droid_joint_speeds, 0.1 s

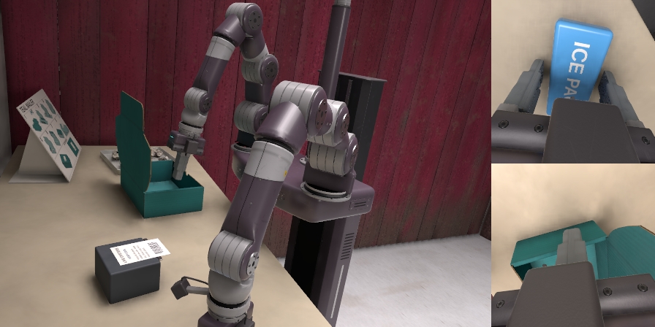R joints -14 0 22 133 -13 13 -63, 338 -131 161, 21 0 -98, 98 0 21, 0. L joints 30 55 9 85 0 32 88, 460 419 15, 0 0 -100, 89 45 0, 72. Torso joints 676. Base. Camera 736 852 551, -51 -80 -30, -86 50 11

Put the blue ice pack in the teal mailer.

[0.00, 0.00, 0.00, 0.00, 0.00, 0.00, 0.00, 1.00, 0.00, 0.00, -0.01, -0.01, 0.00, 0.02, 0.00, 0.32, 0.000, 0.000, 0.000, 0.00]
